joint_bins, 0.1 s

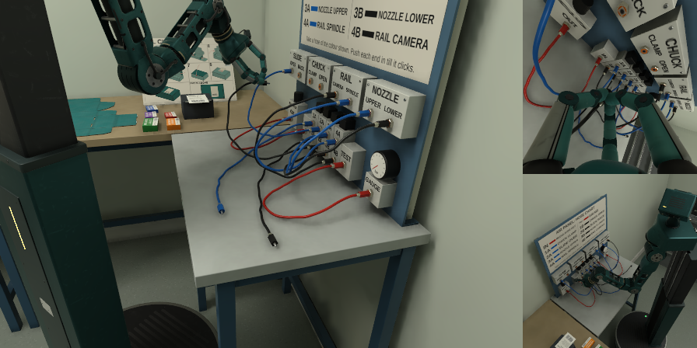R joints 1 8 122 -1 -94 103, 494 -105 228, 31 -64 -70, -54 -72 42, 0, tips 0 -11 150, 0 0 144, -10 6 151. Torso joints 828. Base. Camera -360 -697 444, 73 50 -46, 57 -82 2

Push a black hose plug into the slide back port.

134 134 118 139 133 113 47 128 128 128 128 128 128 128 128 128 128 128 128 128
